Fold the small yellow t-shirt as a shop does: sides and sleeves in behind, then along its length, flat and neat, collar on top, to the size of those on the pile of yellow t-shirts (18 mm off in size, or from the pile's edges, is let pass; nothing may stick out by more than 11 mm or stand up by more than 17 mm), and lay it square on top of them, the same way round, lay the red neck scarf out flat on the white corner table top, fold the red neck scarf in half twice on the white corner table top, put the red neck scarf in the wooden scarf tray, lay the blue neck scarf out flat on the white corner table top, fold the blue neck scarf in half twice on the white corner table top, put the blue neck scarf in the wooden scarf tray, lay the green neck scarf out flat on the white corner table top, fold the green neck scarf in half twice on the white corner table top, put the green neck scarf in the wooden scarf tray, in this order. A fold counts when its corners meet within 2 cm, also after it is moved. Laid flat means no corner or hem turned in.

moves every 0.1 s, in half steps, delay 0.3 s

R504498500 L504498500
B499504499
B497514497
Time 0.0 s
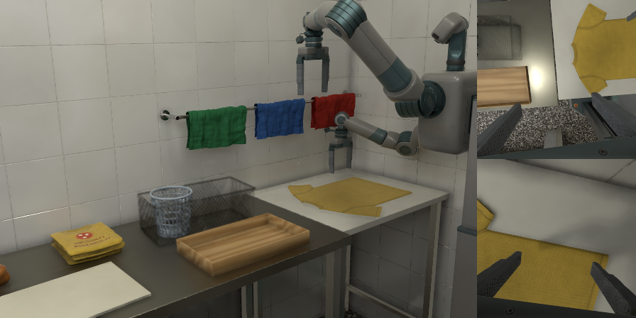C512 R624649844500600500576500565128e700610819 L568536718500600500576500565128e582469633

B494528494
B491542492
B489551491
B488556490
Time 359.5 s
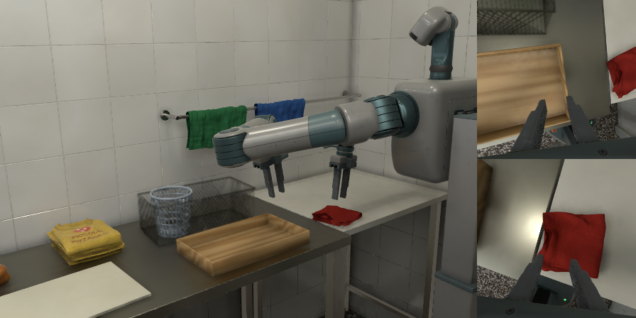C512 R595641708489599492569513571049e676573755 L530623670517598513579479558037e493558580

R513496511 L504498500
R524494522500500502500
R535490533502500502500
R544488541502498502500 L506498501
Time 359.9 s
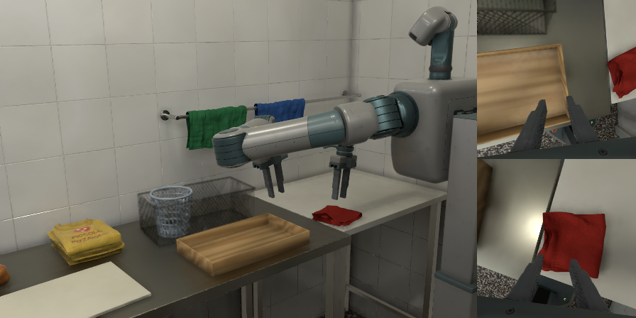C512 R595641708489599492570513571049e676573755 L530623670517598513578479558037e493558580

R548486546504498502500 L515498509
R553484554504498504500 L525498516500498498500e498502526
R555484560504498504500 L538500525502498498500
R558484565504498504500 L547500532502496496500
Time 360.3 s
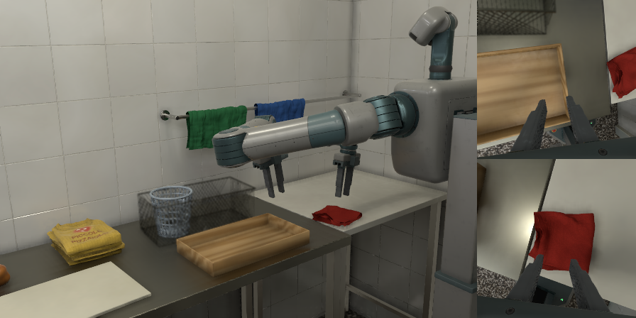C512 R599640713488599493569513571049e682572757 L530623670517598513579479558037e493558580

R558484571504498504500 L555502540502496496500
R559482577504498504500 L560504543502494496500
R559482581504498504500 L564510545501494494500
R559482583504498504500e580468501 L566512547503494494500
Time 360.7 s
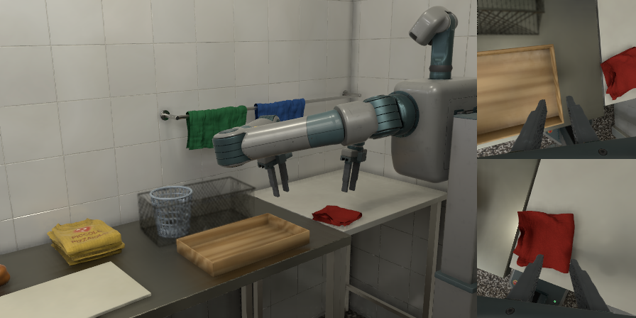C512 R608637723486599495568513572049e694569759 L535623674518597513577477559037e493559585

R557482586506496503500 L568516548503494494500
R556484588508496503497 L568520548503492494500
R552484590510494503500 L570524548503492494500
R550486592510494503500 L570528548503492494500
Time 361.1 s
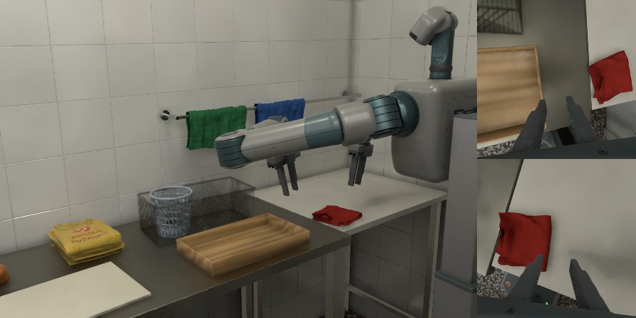C512 R617635737484599497567513573049e709565759 L545625682521597515575475562037e493563594

R544484597512494503500 L568530548503492492500e519534565
R540486597512494503500 L566534547503492492503
R534486597512494503500 L564536545503492492500
R530486598512494501500 L562540543503492492500
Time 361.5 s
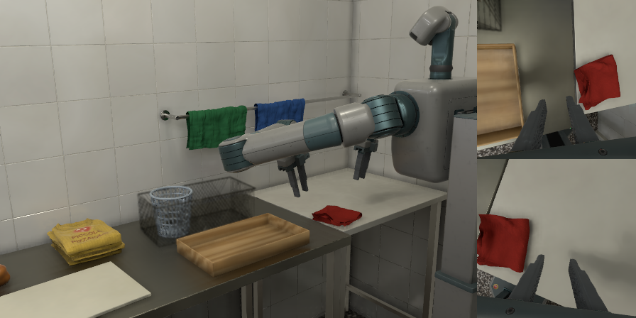C512 R624633749483598501564511576046e721561759 L555629689523596517571472564037e496568604

R526488596512494501500 L560540541503492492500
R522488594512494503500 L555542540503492494500
R517490589512494503500e510486499 L553542536503494494500
R515490585510494503500 L549542534503494494500
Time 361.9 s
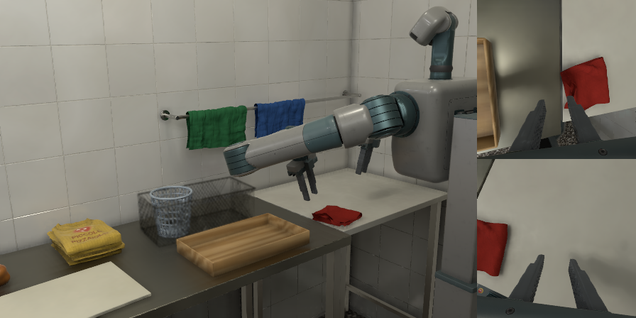C512 R631631767481598507561506579046e728558757 L566636697527594519567467567040e499574613

R512492577510496501500 L545546530503496494500
R508492570508496501500 L541548529503496494500
R507492560508496501500 L536554523504498496500
R504492550 L532554519504500496500
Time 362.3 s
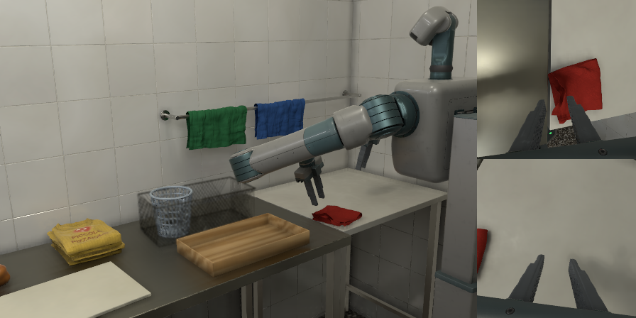C512 R634629782479597512558503581046e731556757 L575643704530593522563464569040e503581620

R503494534506498501500 L523554514504500498500
L517548511504500498500
L510544505e514520505
L508536503
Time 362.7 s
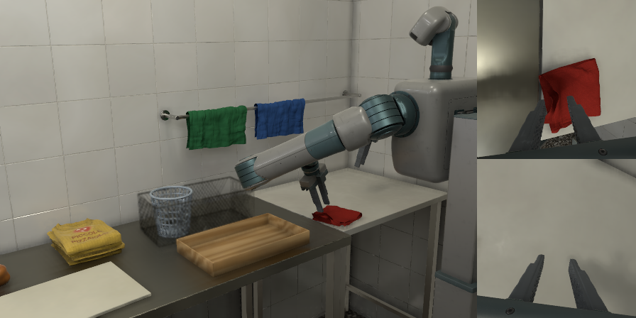C512 R635629792478596515557500582046e731555757 L581652708532592523561461569040e508588623

R500498496500500500500 L504524502
hold
hold
hold
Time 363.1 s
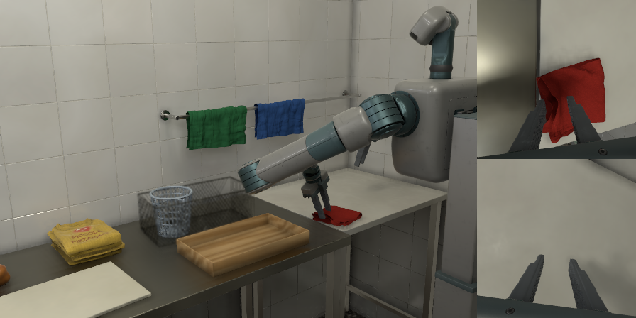C512 R635628794478596516556499583046e731555757 L582658709533591524561460569040e510592624

hold
hold
L500498496
R498496496 L498498496
hold
L498498496
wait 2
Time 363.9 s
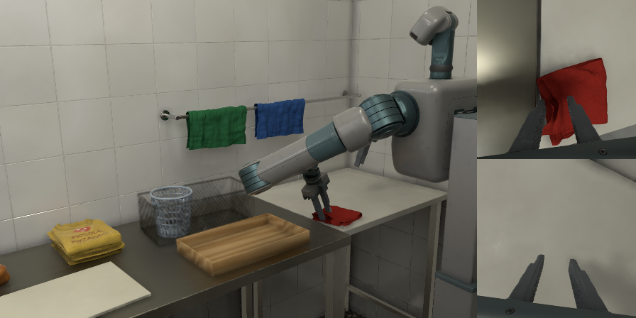C512 R635629794478596516556499583046e731555757 L582660709533591524561460569040e511593624

hold
L502500498500500500495
L504500498500500500489
L504502500
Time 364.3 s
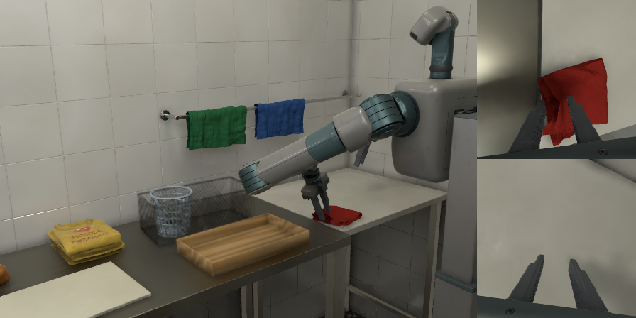C512 R634628794478596516556499583046e730555757 L582660709533591524561460569040e511593624

L504502500500500500494
L504502500
L506502499500500500495
hold
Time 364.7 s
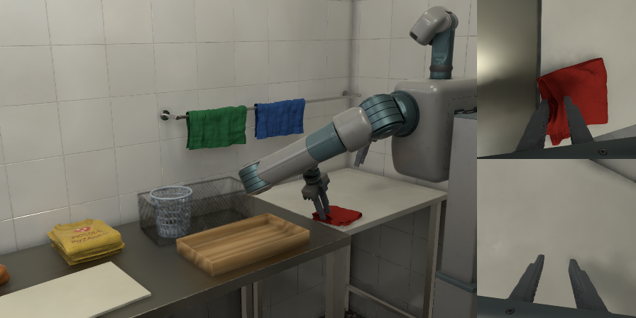C512 R634628794478596516556499583046e730555757 L583660709533591524561460569029e511593624

L506502499500500500494
hold
L504502500500500500488
L504502500
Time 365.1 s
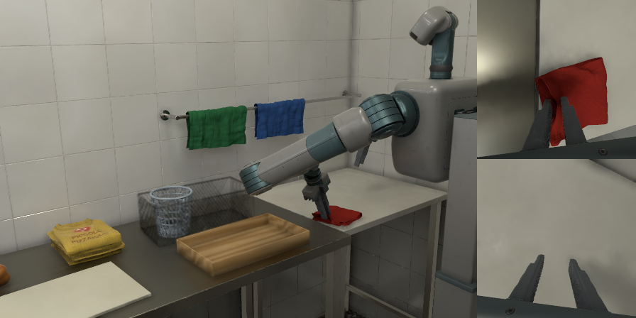C512 R634628794478596516556499583046e730555757 L583661710533591524561460569012e511593624

L506502499
L506502498
hold
hold
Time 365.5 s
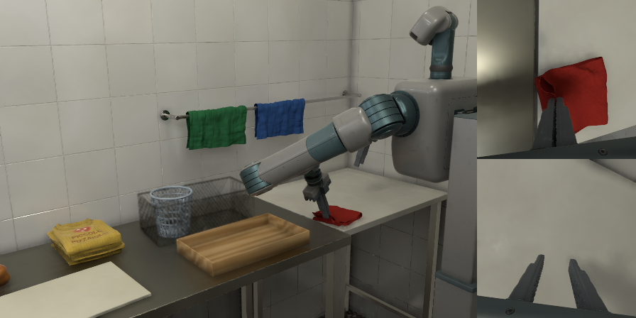C512 R634628794478596516556499583046e730555757 L584661710533591524561460569003e512594625

hold
L500498498
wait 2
L504486502
L508474503
L513460509
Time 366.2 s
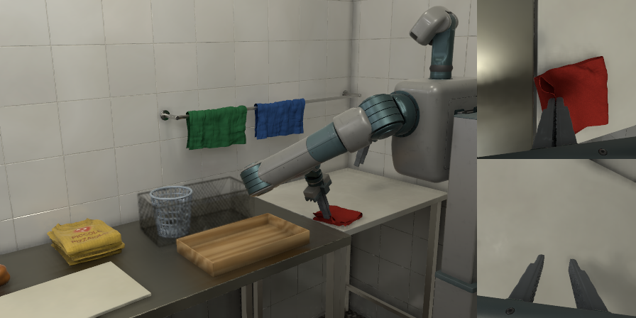C512 R635628794478596516556499583046e730555757 L585662710533591524561460569003e512594625

L517452511
L523446516
L526440518500502502500
L532436523
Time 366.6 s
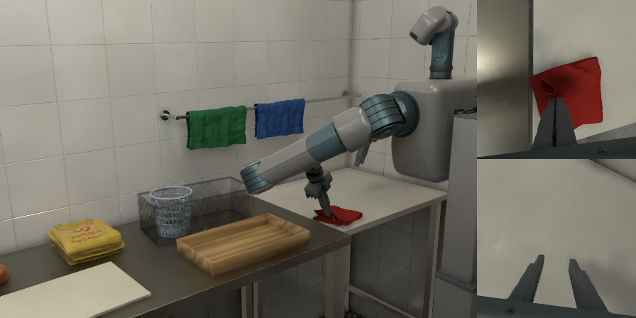C512 R634628794478596516556499583046e731555757 L586658711533591524561460569003e512593627

L538434527
L543434533
L549436538e524470570
L554440542
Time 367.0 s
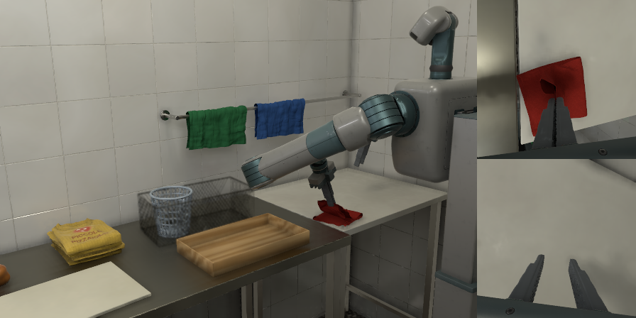C512 R635628794478596516557499583046e730555757 L589650714532592524561461568003e513590632

L560444543
L562450547500502502500
L564458551
L566468551
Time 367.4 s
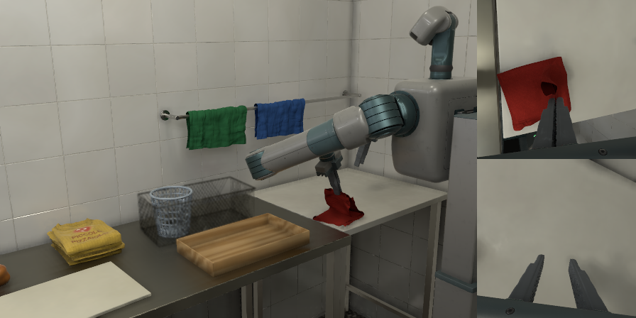C512 R635628794478596516556499583046e730555757 L597640720532592524562461568003e517586643

L566476551
L564486551
L562494549
L558504545500502502500
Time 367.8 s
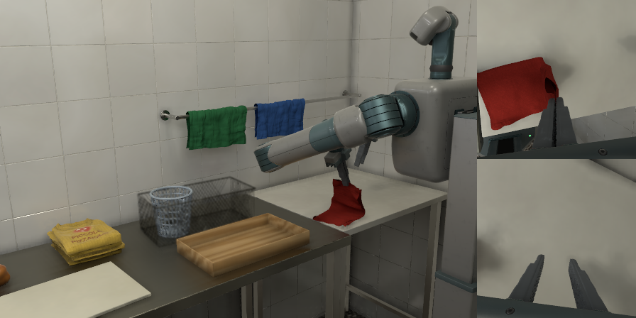C512 R635628794478596516557499583046e731555757 L609632729531592523563462568003e524583656

L556510541
L549516538
L545518534e547502534
L539522529
